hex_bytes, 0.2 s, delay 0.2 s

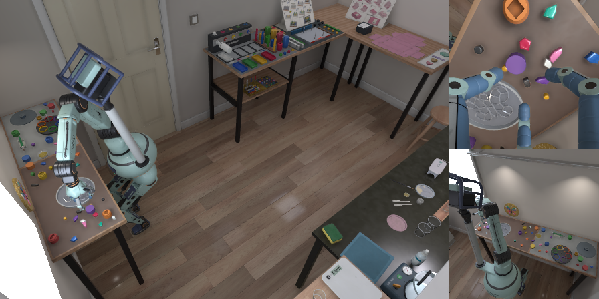R -699 1298 897, 0 100 0, -69 0 -72, 62, tips 0 -39 147, 34 20 147, -34 20 147. Base. Camera 1411, 1 71 70, 100 -1 0

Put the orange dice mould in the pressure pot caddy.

91E6D48E680B7F88FB8F1800800800800800800800800800800800800
